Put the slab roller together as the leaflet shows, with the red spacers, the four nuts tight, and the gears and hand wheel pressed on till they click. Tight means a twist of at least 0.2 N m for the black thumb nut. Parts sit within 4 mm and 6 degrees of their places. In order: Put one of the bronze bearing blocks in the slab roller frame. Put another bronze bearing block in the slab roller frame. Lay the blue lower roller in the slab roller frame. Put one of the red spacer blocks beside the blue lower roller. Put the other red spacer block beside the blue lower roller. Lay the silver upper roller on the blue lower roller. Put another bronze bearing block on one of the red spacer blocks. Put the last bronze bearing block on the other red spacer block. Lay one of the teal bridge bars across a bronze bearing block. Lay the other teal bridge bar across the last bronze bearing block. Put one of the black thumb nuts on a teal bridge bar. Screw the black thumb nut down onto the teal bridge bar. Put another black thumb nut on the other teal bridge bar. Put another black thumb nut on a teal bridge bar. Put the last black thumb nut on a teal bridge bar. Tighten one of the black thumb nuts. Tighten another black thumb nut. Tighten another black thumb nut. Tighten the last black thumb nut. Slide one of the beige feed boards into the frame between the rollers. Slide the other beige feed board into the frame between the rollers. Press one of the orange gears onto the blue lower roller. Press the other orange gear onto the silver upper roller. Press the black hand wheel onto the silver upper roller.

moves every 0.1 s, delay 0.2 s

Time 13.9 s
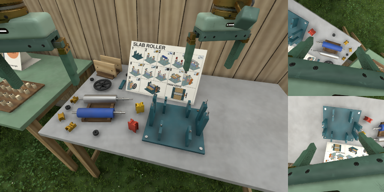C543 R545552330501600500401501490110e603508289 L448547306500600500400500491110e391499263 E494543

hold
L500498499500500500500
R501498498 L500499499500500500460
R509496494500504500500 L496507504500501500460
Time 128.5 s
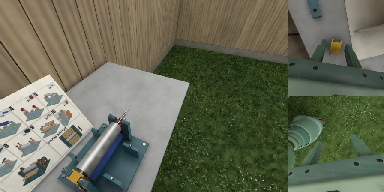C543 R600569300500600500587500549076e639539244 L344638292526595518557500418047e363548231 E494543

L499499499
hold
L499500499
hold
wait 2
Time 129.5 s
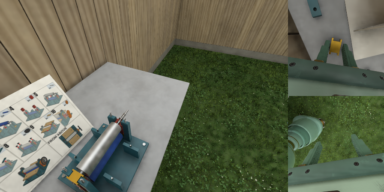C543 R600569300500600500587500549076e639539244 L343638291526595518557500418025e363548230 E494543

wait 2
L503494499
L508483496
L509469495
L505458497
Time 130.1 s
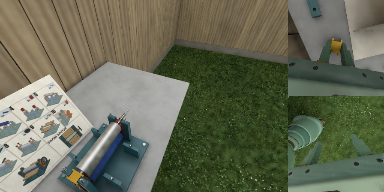C543 R600569300500600500587500549076e639539244 L344638291526595518557500418025e363548230 E494543

L501451499
L500449500
L500448500
L501448500
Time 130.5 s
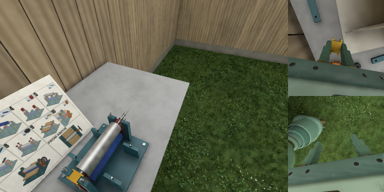C543 R600569300500600500587500549076e639539244 L346619290525595518557500418025e363543218 E494543

L501448499
L500448500
L500447500
L501448500
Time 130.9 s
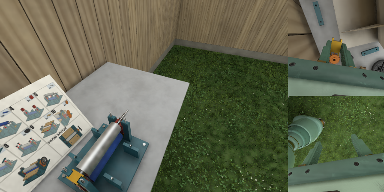C543 R600569300500600500587500549076e639539244 L346598290525595518557500418025e363542215 E494543

L501448500
L501448500500500499500
L510451503501504501500
L526457507503512504500
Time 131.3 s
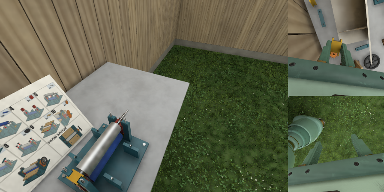C543 R600569300500600500587500549076e639539244 L346577290525595518557500418025e363540217 E494543

L543468512505524507500
L555483516508536511500
L560495518509545514500
L559502517508548514500
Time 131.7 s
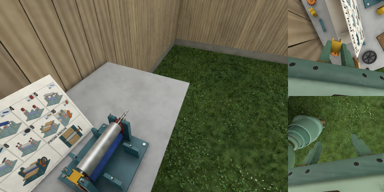C543 R600569300500600500587500549076e639539244 L358562293521596518537509407025e363538220 E494543

L555504515507549514500
Re500501500 L552506514506550514500e501493520
L550507514505550515500
L548507514505550515500
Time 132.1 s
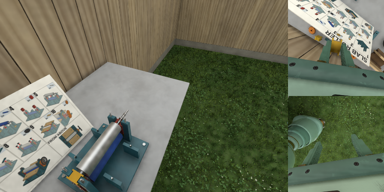C543 R600569300500600500587500549076e639539244 L381563300512598517468520408025e363537227 E494543

L547509513503550514500
L546508512502550514500
L545508512501549514500
L544509512499549514500
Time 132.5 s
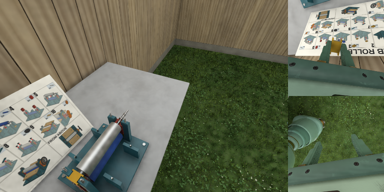C543 R600569300500600500587500549076e639539244 L401566306504599516412511454025e365534240 E494543

L543509512498549514500
L543510511497549515500
L544511511496549514500
L545511512495549514500
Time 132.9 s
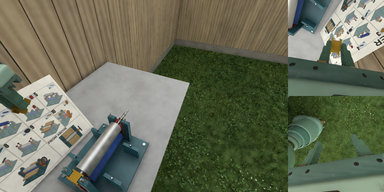C543 R600569300500600500587500549076e639539244 L419570311494599515403491524025e372534258 E494543

L546512513494548514500
L547513513493548514500
L549514513491548513500
L552515513490548513500
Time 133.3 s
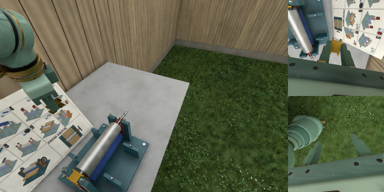C543 R600569300500600500587500549076e639539244 L438575317484598514445480581025e386535277 E494543

L554517514490547512500e554508536
L554520515490544512500e557507531
L547519513491535509500
L535516509494522506500
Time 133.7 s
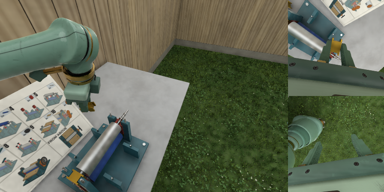C543 R600569300500600500587500549076e639539244 L459582323475596513513490599025e409538292 E494543

L522512506498511502500e522507507
L513511504500504500500e513503504
L507507502500501500500
hold
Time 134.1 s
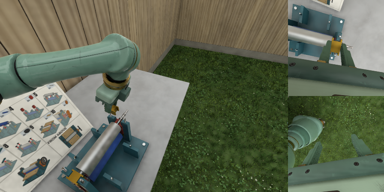C543 R600569300500600500587500549076e639539244 L473589326471595513542500591025e421541297 E494543

hold
L499499500
hold
L500505501
